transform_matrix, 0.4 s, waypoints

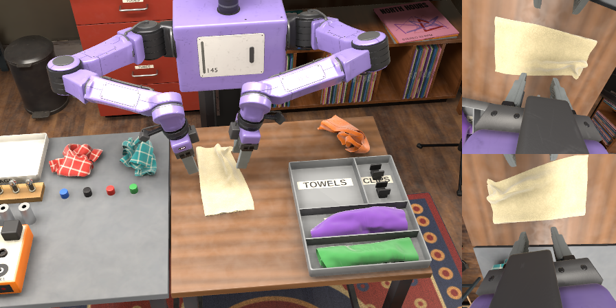R 436 -140 88, -2 20 -98, 99 15 1, 48. L 429 -3 87, 2 -21 -98, -100 -9 0, 51. Base. Camera 1461 -80 1177, -69 4 -72, 8 100 -2
right matrix: -0.149 0.989 -0.024 0.436 0.967 0.151 0.203 -0.140 0.205 0.007 -0.979 0.088; gripper: 0.048
left matrix: 0.084 -0.996 0.021 0.429 -0.974 -0.086 -0.209 -0.003 0.210 -0.003 -0.978 0.087; gripper: 0.051
base: 0.000 0.000 0.000

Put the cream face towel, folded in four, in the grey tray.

right matrix: -0.108 0.994 -0.015 0.439 0.973 0.109 0.204 -0.140 0.204 0.007 -0.979 0.088
left matrix: 0.109 -0.994 0.019 0.426 -0.972 -0.111 -0.207 -0.005 0.208 0.004 -0.978 0.087
